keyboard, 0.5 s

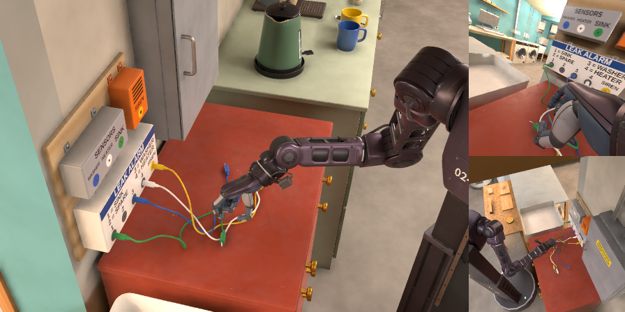R -5 919 824, -17 89 -42, -98 -21 -5, 17, tips 14 19 90, 14 60 91, 6 37 62, -8 34 56, -18 33 50. Base. Camera 991, 0 66 75, 100 0 0

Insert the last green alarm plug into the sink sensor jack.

> a14 f24 w16 k8 e11 l9 x1
